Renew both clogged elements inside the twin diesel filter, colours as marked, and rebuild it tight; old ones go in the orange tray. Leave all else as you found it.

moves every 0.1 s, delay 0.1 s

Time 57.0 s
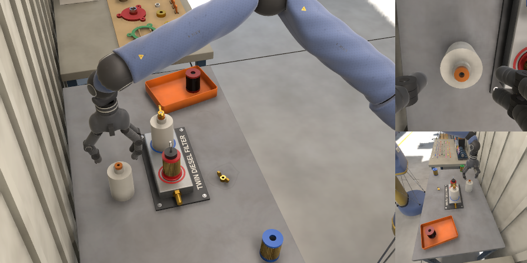C544 R441751485500600500597500525083t500447677i515552678m485552678e548636514

R501499500
hold
hold
R502498500
hold
R502498500
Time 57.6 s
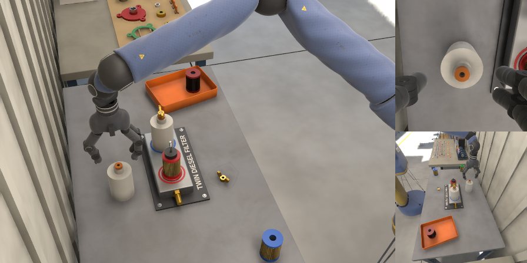C544 R441751485500600500597500525083t500447677i515552678m485552678e548636515

hold
R502498500
hold
R502503499
R502513498
R502525499
R502535500
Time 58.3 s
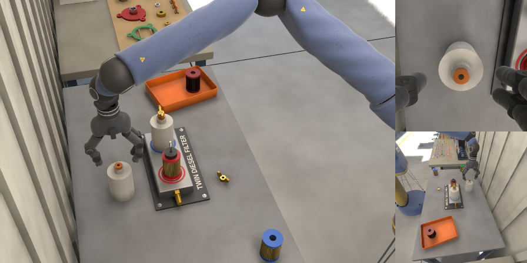C544 R442757485500600500597500525083t500447677i515552678m485552678e546639516

R502534500
R502525499
R503513499t500508500i500491500m500492500
R502504499t500512500i500488500m500488500
R501500499t500512500i500488500m500488500
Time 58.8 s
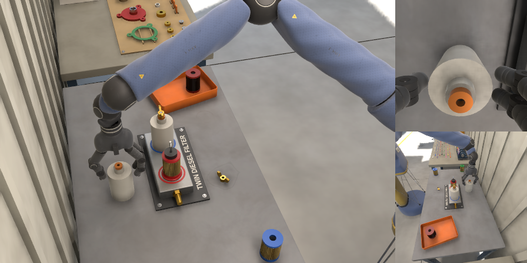C544 R442770485500600500597500525076t500450677i515548678m485549678e544645517

Rt500499500i500488500m500488500
Rt500504499i500498500m500497499
Rt500512498i500493499m500492498
Rt500523496i500491498m500489498
R502494500t500524495i500487497m500486497
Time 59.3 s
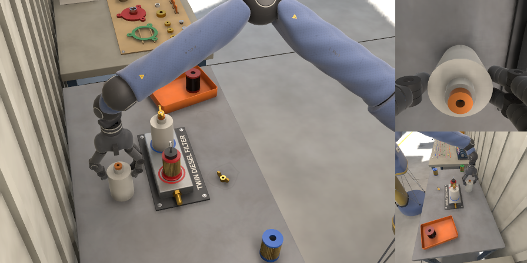C544 R442770485500600500597500525067t500453677i515542678m485543678e543645517

R502485500i500485497m500484497
R504471500e503494500
R508459501m500483497e508487501
R514451503
R519449504
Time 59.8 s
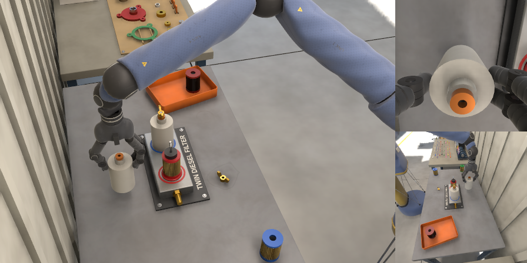C544 R445755486499600500597500525065t500455676i515542678m485544678e549637519

R522450504
R525453506
R528454507
R530455507
R532457508e523483512
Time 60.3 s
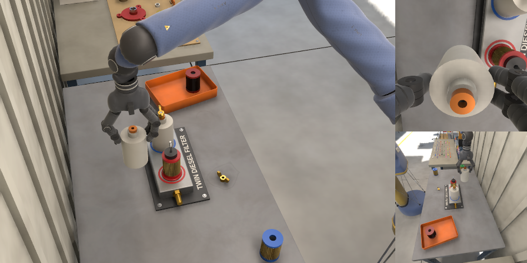C544 R457733489499600500597501525065t500455676i515542678m485544678e561626524

R534458508
R536463509
R537470508
R533482508
R526496506
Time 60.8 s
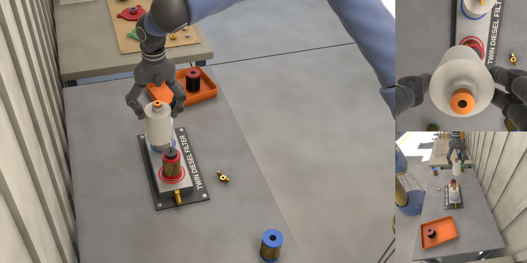C544 R475715494499600500597501525065t500455676i515542678m485544678e578616534

R517508504
R509514502
R504511500
R503504499
hold
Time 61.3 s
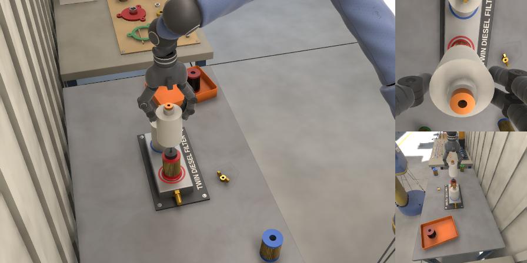C544 R481720495500600500597500525065t500455676i515542678m485544678e582618541

hold
hold
R501506500
R500515501
R501525501
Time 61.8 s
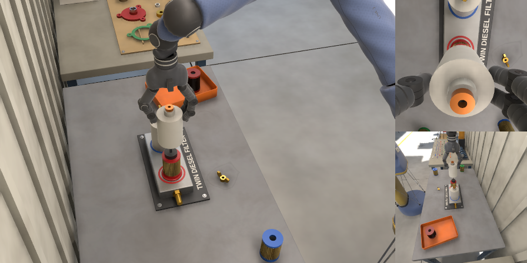C544 R481722495500600500597500525065t500455676i515542678m485544678e581618541

R501532500
R502537500
R502536500
R502532499e488522511
R502526499
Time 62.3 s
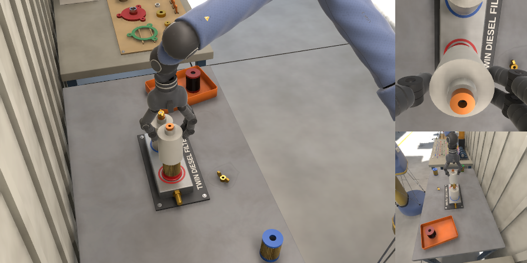C544 R481744495500600500597500525065t500455676i515542678m485544678e575629547

R502520500
R502514500
R502512499
R502512499
R501512500
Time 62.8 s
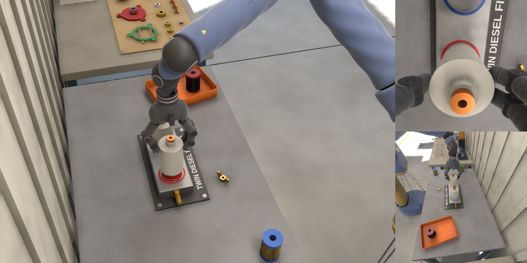C544 R481753495500600500597500525065t500455676i515542678m485544678e572633549

R501511500
R502509500
R502507500t500516497i500488498m500487498
R501503500t500505499i500496499m500496499
R501500500t500499500i500501500m500501500
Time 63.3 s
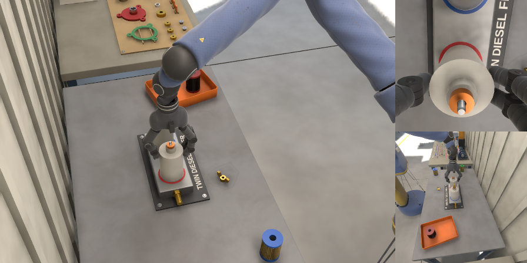C544 R481759495500600500597500525066t500455676i515542678m485544678e570636550

Rt500498500i500502500m500502500
Rt500497500i500503500m500503500
Rt500497500i500504500m500504500
Rt500494500i500508500m500506500
R502498499t500496500
Rm500503500
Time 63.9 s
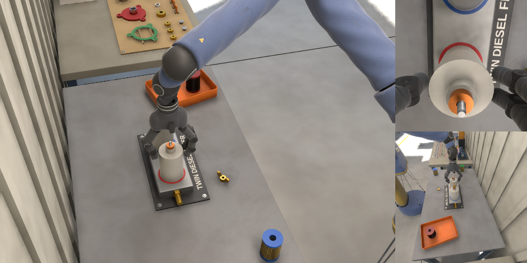C544 R481760496500600500597500525078t500449676i515549678m485550678e570637550

R501497499i500502500
R501489499
R502478500
R502464500
R502454499t500505500i500496500m500496500
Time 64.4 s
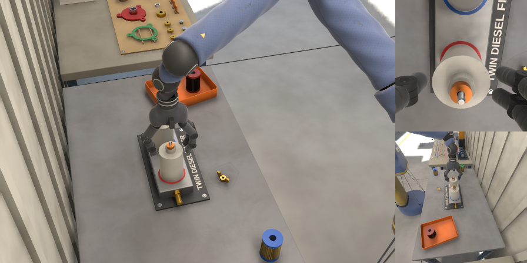C544 R481753496500600500597500525082t500447676i515552678m485551678e572635549

R503450499500499500500t500512500i500488500m500488500
R508454499500498500500t500512500i500488500
R518467500500494500500t500512500i500488500m500488500e514489502
R528482501501490500500t500512500i500488500m500488500e517495511
R539499503500487500500t500512500i500488500m500488500
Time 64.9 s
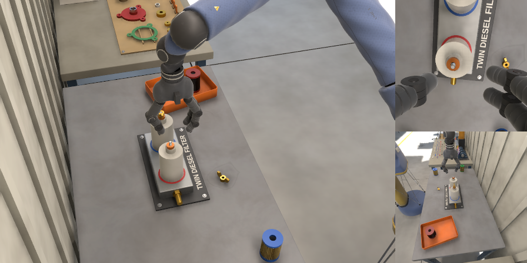C544 R486732496499600500595501531055t500461676i515539678m485539678e581624548

R546513503500485499500t500512500i500488500m500487500
R546524503500485499500t500502499i500498499m500497499e519506520
R543531502501486499500t500508498i500493498m500493498e517501514
R539536501500487499500t500501500i500499500m500499500e511508516
R534540501500489499500t500508498i500493499m500493499
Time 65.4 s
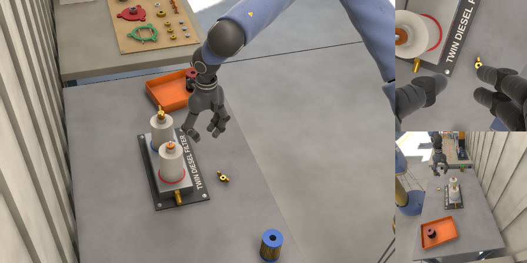C544 R509744497499600500583500556030t500474675i515527677m485526677e593625559

R529545502500491500500t500513496i500490497m500490497
R524546502500492500500t500500501i500500501m500499500
R518546501499494500500t500504500i500497500m500497500
R511543500500497500500t500492503i500504502m500505502
R506533500i500502501
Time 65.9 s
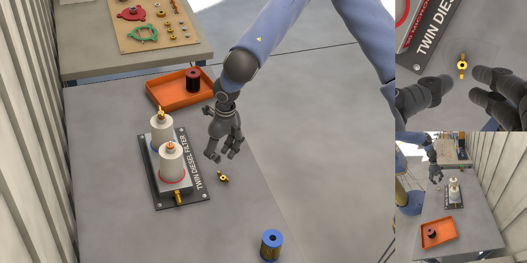C544 R522769497500600500574500567018t500480675i515522677m485521677e592637568

R503521499
R502509499m500502501
hold
hold
hold
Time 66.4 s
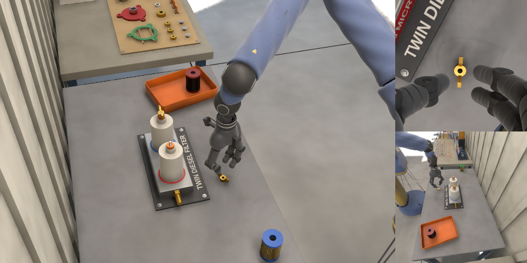C544 R523778497500600500574500568027t500475676i515524678m485524678e588642569

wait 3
R501498499
hold
hold
R501505499
R501513498
R500520498
R500523499
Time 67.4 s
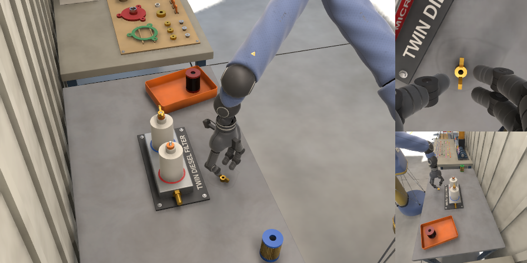C544 R523781497500600500574500568027t500475676i515524678m485524678e586644569

R501519499
R502512499t500503500i500496500m500495500
R502505499t500504500i500495500
R502502500m500495500
Rt500504500i500495500m500495500
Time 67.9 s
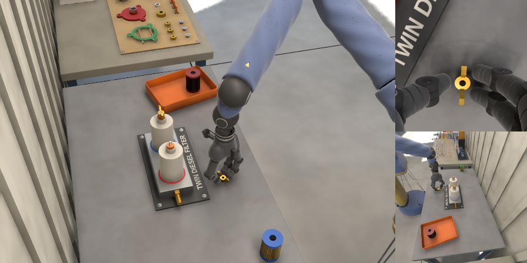C544 R522790497500600500574500568022t500477676i515521678m485521678e581649569

Rt500504500i500495500m500495500
Ri500495500m500495500
Rt500504501i500495500m500494500
Rt500499500i500495500m500499499
Ri500495500m500500499
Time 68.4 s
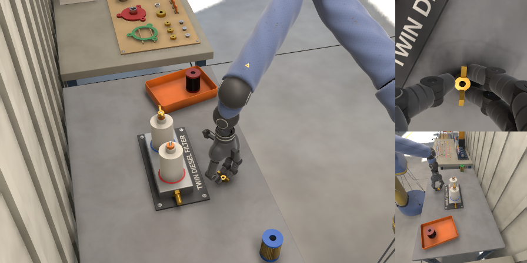C544 R522790497500600500574500568011t500481677i515515678m485516679e581650570

Rt500504498i500498499m500496498
Rt500511497i500496498m500492498
R501497499t500510497i500498498m500493498
R501489499i500496498m500493498
R501479499t500509497i500495498m500491497
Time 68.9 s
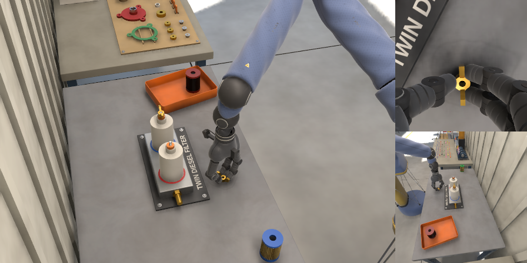C544 R522790497500600500574500568008t500483676i515512678m485515678e582649570

R499466499t500509496i500494497m500490496
R497456499
R492450499t500511496i500493498m500489496
R488449499t500512495i500493498m500488496
R483450498t500514494i500492497m500487495
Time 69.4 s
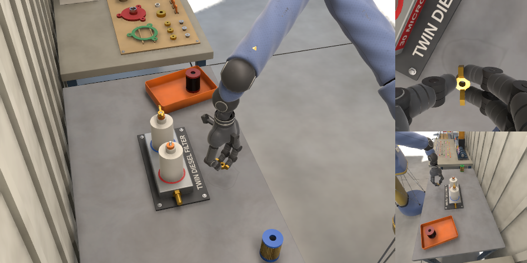C544 R520772496499600500574500568007t500483676i515511677m485514678e589640568

R479452498i500492496
R475456498500499499500t500506498i500494498m500495498
R472459497t500494504i500503503m500503503
R482475498t500496504i500502503m500502503
R495491499t500498503i500501502
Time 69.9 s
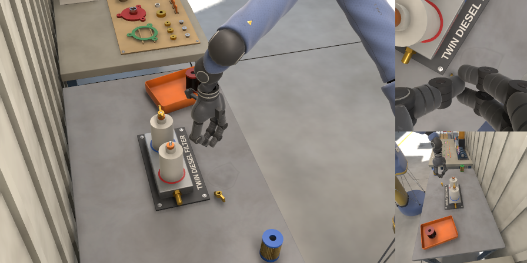C544 R506745496500600500573500568000t500491674i515507677m485506676e591625557

R501499501500500501500t500501502m500499501
Rt500502499i500498499m500498499
Rt500507497i500493498m500493498
R501498499t500511494i500490496m500490496
R502493498500501500500t500506497i500496498m500496498
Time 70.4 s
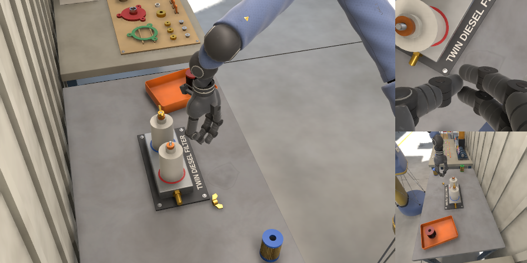C544 R506745496500600500573500568000t500491676i515506677m485506677e591625558

R504486495500502500500t500491500i500511500m500511500
R507490488500504500500t500480501i500521501m500521501
R510501480500507500500t500475502i500518501m500519501
R513517474500511500500i500520501m500520501
R515530470500513500500
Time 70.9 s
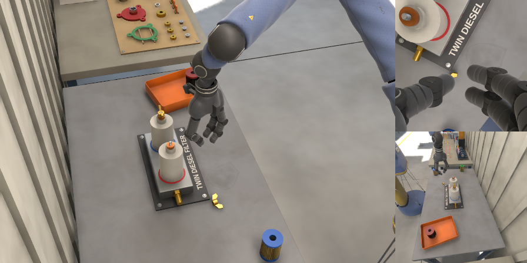C544 R508742491500600500577500563021t500476676i515520677m485520677e591624556

R515539470500512500500
R514543472500511500500
R513544477500510500500i500501500
R510543482499508501500
R507536489499505501500
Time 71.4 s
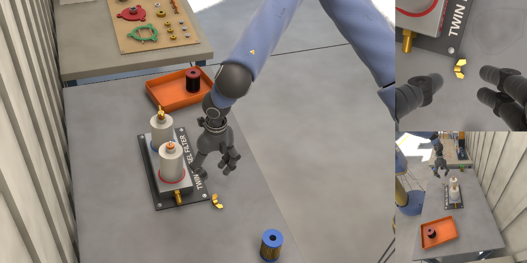C544 R515764476500600501589499545042t500467677i515532678m485532678e577631552

R504525495
R502513498
hold
hold
R506501501
